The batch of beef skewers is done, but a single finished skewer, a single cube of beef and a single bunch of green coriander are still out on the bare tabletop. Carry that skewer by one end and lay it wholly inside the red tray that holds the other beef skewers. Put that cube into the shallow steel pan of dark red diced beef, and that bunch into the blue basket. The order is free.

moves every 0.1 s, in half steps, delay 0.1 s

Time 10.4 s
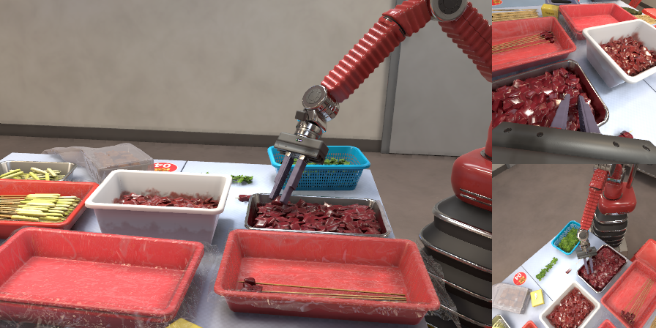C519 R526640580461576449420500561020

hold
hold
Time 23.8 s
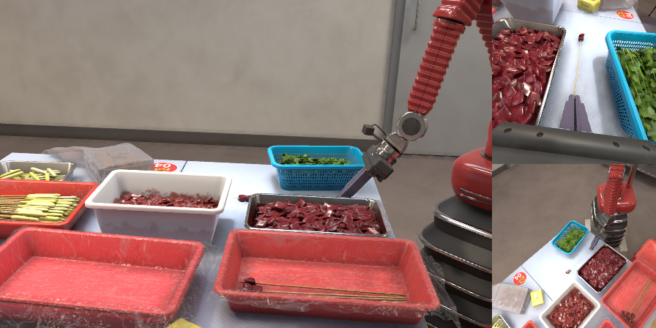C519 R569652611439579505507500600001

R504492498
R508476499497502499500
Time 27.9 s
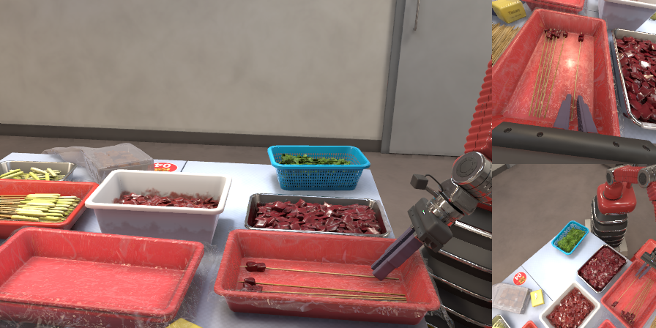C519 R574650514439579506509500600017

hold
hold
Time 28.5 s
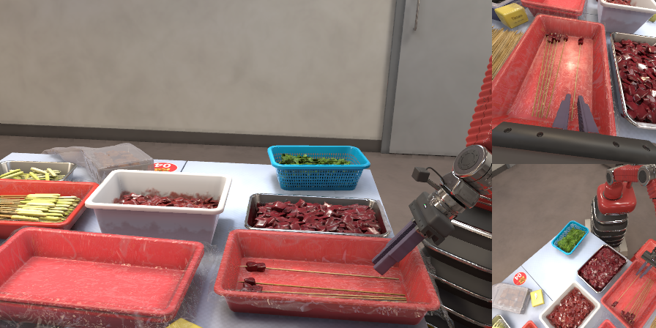C519 R574645513439579505509501600017

R513400516495498504540
R522400521495498504540
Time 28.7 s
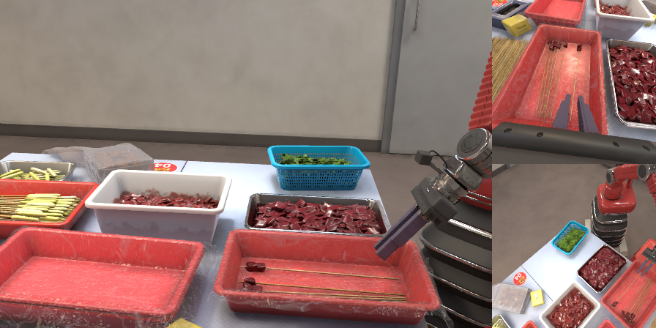C519 R575636514438578503509504600020

R529406529495498504540
R531416533496500502537
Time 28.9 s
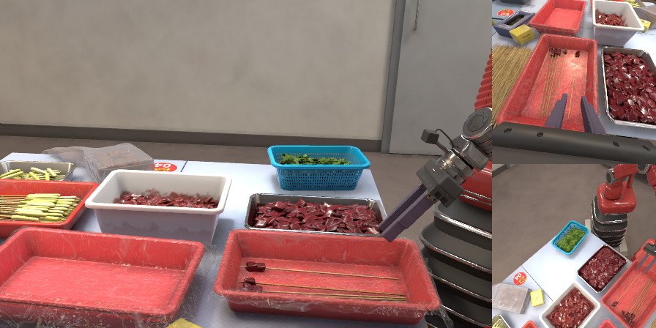C519 R577626517437577500508506600038

R527438530498500501500
R520460522498500501500
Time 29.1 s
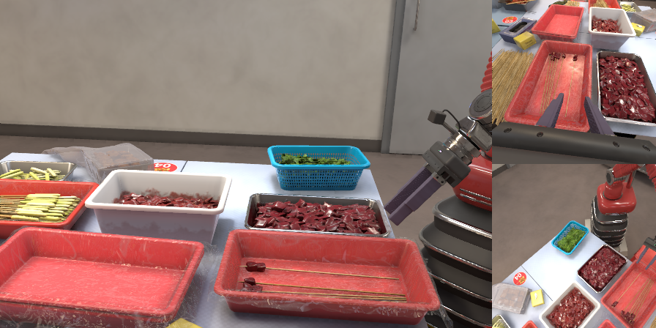C519 R580618520436577499508507599056

R512480512
hold
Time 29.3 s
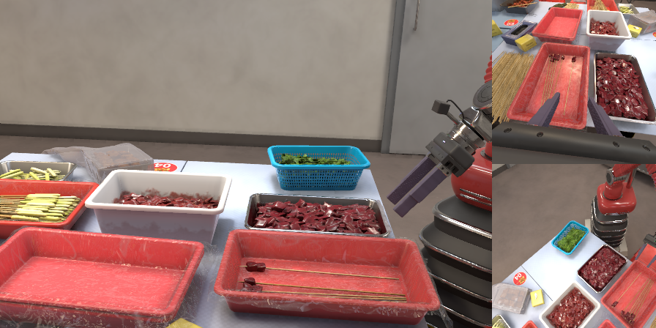C519 R582615522436577498507508599070

hold
hold
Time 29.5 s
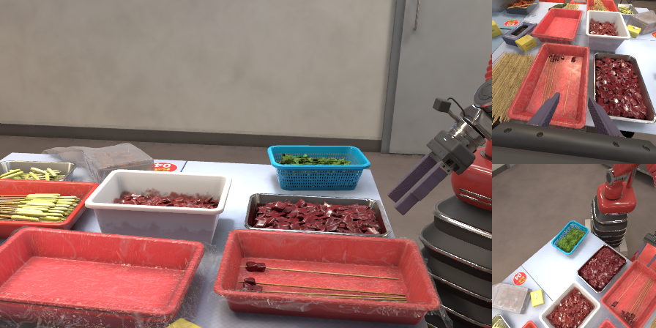C519 R582615522436577499507508599070

hold
hold
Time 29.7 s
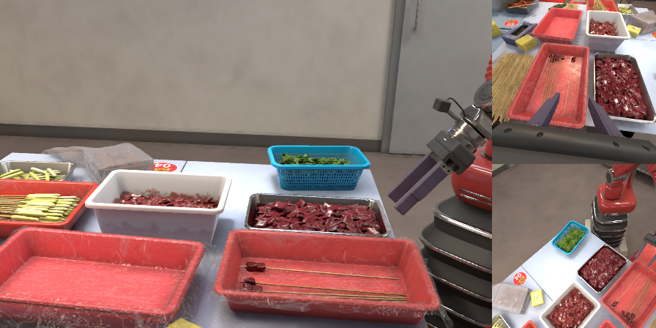C519 R582615522436577499507508599070

hold
hold
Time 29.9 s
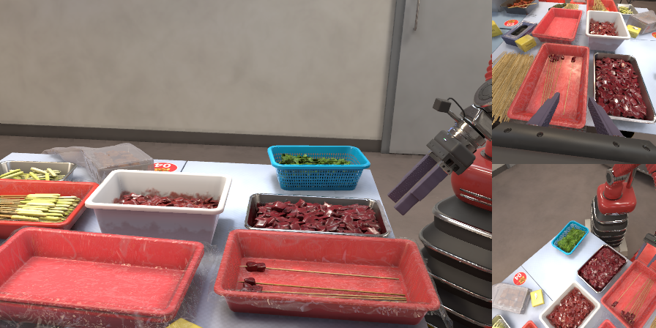C519 R582615522436577499507508599070

hold
hold
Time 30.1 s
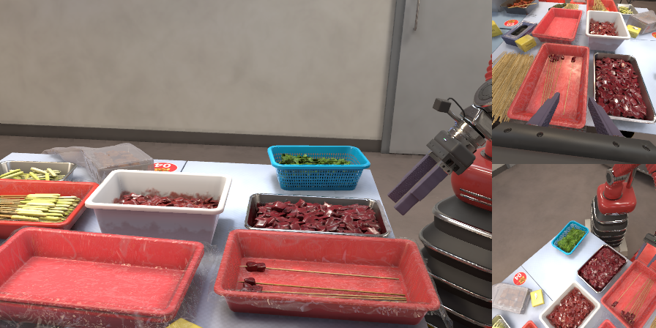C519 R582615522436577499507508599070

done
